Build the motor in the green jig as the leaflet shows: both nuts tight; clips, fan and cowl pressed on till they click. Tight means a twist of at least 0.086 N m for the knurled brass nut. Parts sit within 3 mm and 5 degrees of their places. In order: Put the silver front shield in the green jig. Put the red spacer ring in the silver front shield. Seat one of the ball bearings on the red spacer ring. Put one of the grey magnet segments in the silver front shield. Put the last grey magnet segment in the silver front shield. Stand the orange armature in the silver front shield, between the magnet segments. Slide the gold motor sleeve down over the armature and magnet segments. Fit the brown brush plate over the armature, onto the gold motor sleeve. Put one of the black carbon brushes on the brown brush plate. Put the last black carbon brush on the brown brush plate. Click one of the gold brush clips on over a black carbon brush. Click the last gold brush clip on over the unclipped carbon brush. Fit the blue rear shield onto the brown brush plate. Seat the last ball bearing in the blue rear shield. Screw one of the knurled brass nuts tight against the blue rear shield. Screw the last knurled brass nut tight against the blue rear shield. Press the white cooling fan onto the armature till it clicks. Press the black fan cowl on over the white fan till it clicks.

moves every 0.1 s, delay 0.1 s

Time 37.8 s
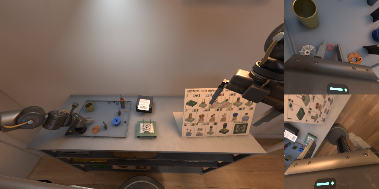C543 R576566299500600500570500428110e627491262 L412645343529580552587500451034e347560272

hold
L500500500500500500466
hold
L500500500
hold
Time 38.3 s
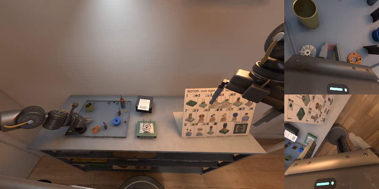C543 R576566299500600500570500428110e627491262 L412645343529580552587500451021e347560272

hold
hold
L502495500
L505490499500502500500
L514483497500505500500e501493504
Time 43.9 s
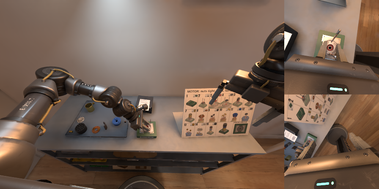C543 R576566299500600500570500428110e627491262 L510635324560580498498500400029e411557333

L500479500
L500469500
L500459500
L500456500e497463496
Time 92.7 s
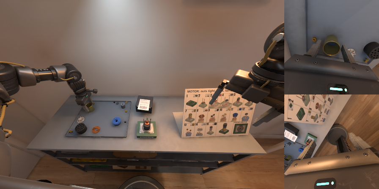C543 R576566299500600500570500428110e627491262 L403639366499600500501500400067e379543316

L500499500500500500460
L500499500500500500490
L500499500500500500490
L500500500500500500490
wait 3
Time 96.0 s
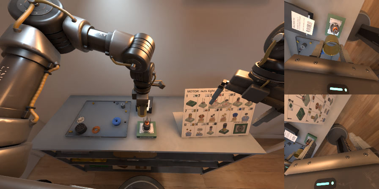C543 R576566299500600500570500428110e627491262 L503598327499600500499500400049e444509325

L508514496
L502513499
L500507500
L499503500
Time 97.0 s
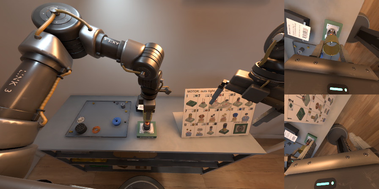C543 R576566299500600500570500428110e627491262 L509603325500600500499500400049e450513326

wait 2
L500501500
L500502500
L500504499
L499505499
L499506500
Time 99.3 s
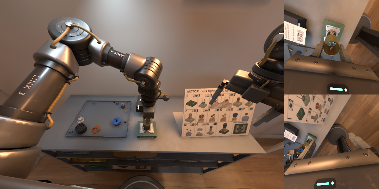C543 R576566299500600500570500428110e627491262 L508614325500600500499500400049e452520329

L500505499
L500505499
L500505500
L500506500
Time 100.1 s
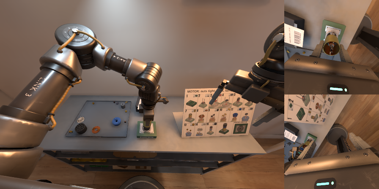C543 R576566299500600500570500428110e627491262 L509619325500600500499500400049e453524330

L500505499
L500505500
L500506500
L500506500
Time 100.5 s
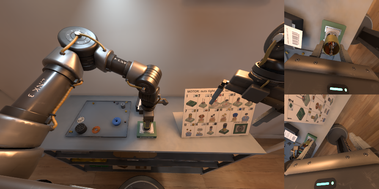C543 R576566299500600500570500428110e627491262 L508622325500600500499500400049e454526330

L500505500
L500505500
L500505500
L500505500
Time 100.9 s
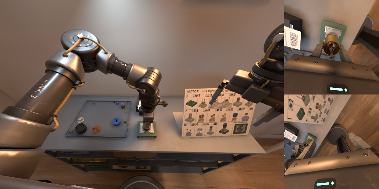C543 R576566299500600500570500428110e627491262 L508624325500600500499499400049e454528331

L500505500
L500506499
L500505499
L500505500
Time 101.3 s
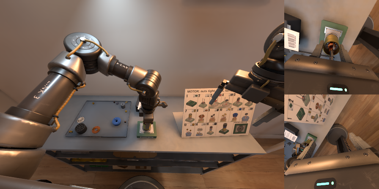C543 R576566299500600500570500428110e627491262 L509627325500600500499500400049e454530331

L500505500
L499505500
L499504500
hold
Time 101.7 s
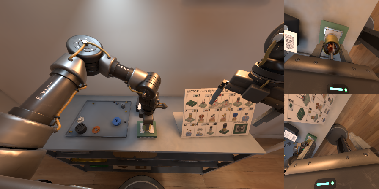C543 R576566299500600500570500428110e627491262 L508629324500600500499500400049e455531332

hold
L500501500500500500515
hold
hold
hold
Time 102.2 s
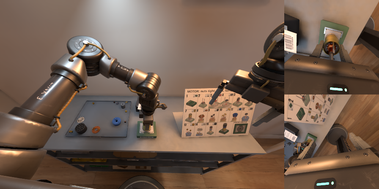C543 R576566299500600500570500428110e627491262 L508629325500600500499500400049e455532332

hold
hold
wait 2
L500495500
L500489500
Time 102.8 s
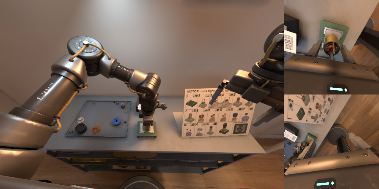C543 R576566299500600500570500428110e627491262 L508630325500600500499500400064e455532332

L500482500
L498479499
L488483500500497500500
L476491500500493500500
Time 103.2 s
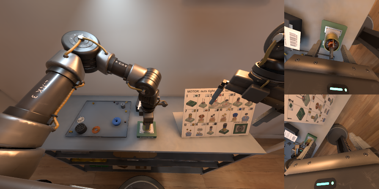C543 R576566299500600500570500428110e627491262 L508624325500600500499500400064e453527331

L464498501500489500500e467495502
L455502501500487500500
L451506500500486500500
L449508499500485500500
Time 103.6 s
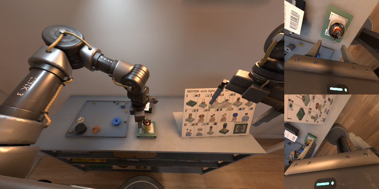C543 R576566299500600500570500428110e627491262 L495621325500600500513500401064e440525332

L448509500500485500500
L448509500499485500500
L448510500499485500500e450506491
L449511500500485501500
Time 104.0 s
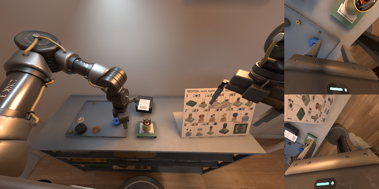C543 R576566299500600500570500428110e627491262 L473625325500600500534500406064e418528331

L449511501500485501500
L449512500500485500500
L449513500500485500500
L450514500500485501500
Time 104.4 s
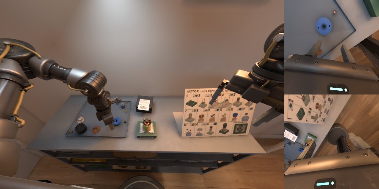C543 R576566299500600500570500428110e627491262 L451630325500600500554500416064e397532325

L454514500500486501500e459512477
L460514500500488500500e467510478
L470512500500492500500e474509482
L480510500500494500500
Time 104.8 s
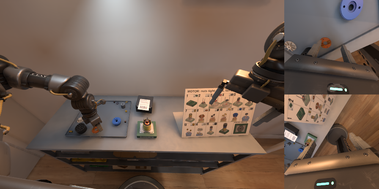C543 R576566299500600500570500428110e627491262 L432636325500600499570499428064e380538316

L490508500
L496505501
L499502501501500501500
L500500500
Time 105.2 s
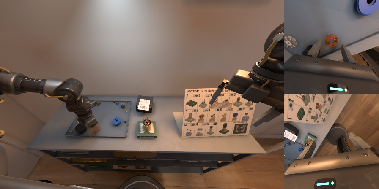C543 R576566299500600500570500428110e627491262 L427639325500600499573499432064e375541312

L500500499500500500500
hold
L500500500
hold
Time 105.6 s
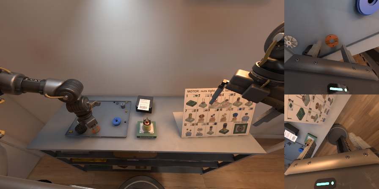C543 R576566299500600500570500428110e627491262 L426639325500600500574500432064e375541312

L501502500
L501504500
L500509499500499500500
L500513499
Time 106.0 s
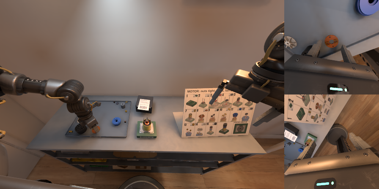C543 R576566299500600500570500428110e627491262 L427640325500600500574500432064e375541313

L500514499
L500512500
L500508500
L500504500
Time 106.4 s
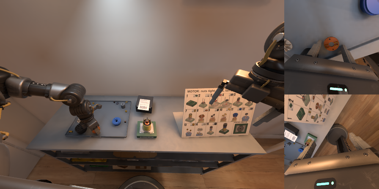C543 R576566299500600500570500428110e627491262 L427646325500600500574500433064e376545314

hold
Le498504499
L500500500500500500460
L500501500500500500460
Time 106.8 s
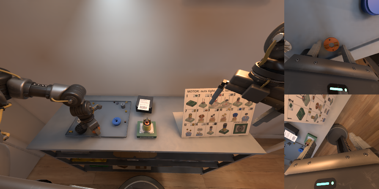C543 R576566299500600500570500428110e627491262 L427647325500600500574500433064e375547314

L500500500500500500460
L500500499500500500460
L500500500500500500490
L500500500500500500490
L500500500500500500490
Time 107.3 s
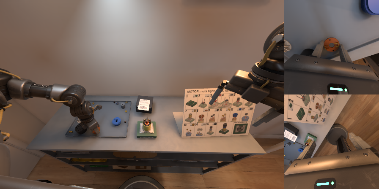C543 R576566299500600500570500428110e627491262 L427647325500600500574500433049e375547314

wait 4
L503496500500501500500
L507491500500503500500
L516484500500508500500
L524479500500512500500
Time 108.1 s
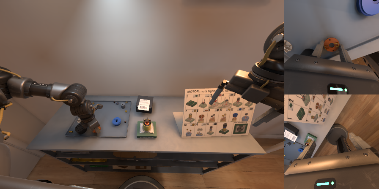C543 R576566299500600500570500428110e627491262 L429644325500600500572500431049e376546314

L533476500500516500500
L538475500500518500500
L540475500499519500500e539477519
L541475500499520500500
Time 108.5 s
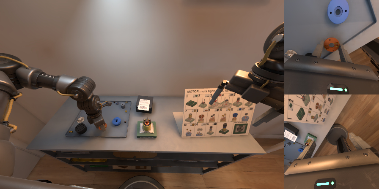C543 R576566299500600500570500428110e627491262 L442634325500600500554500416049e386540321

L541475500500520500500
L541476499500520500500
L541477499500520500500
L540479500500519500500
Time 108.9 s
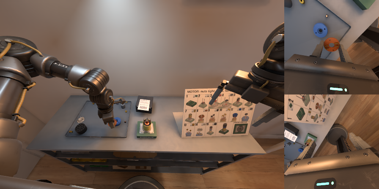C543 R576566299500600500570500428110e627491262 L457626325500600500531500405049e403530327

L540479500500519499500e536482504
L541480500500520499500e538481502
L540480500500520500500
L542481500500520500500
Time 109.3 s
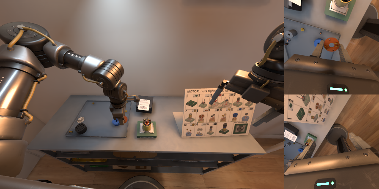C543 R576566299500600500570500428110e627491262 L477616325500600500499500400049e419522329

L541482500500519500500
L540484500500519499500
L540485500500519499500
L539488499500519500500
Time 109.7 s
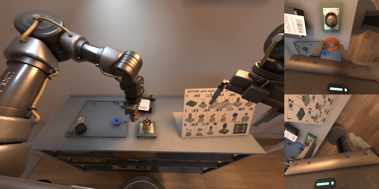C543 R576566299500600500570500428110e627491262 L494608325500600500471500404049e435517329

L534493499500517500500
L528499500500514500500
L517508500500508499500
L508516500500504499500
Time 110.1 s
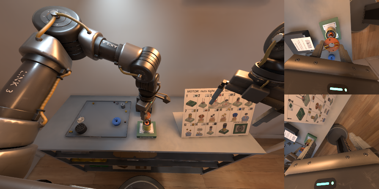C543 R576566299500600500570500428110e627491262 L506606325499600500451499413049e448515327

L502514500
L500508501
hold
hold
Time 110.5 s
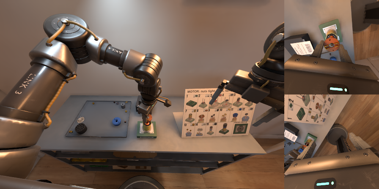C543 R576566299500600500570500428110e627491262 L508611324500600500448500415049e451518328

hold
L499500500
hold
hold
hold
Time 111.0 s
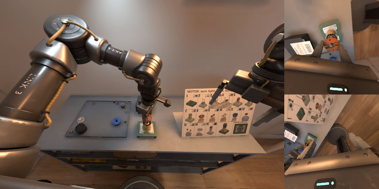C543 R576566299500600500570500428110e627491262 L508611325500600500448500415049e451519328

L500501500
L499503500500499500500e502499499
L499505500
L500505500
L500505500
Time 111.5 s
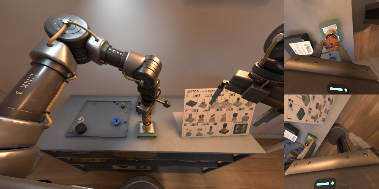C543 R576566299500600500570500428110e627491262 L508613325500600500449500414049e451519328

L500506500
L500506500
L499505500
L499505500
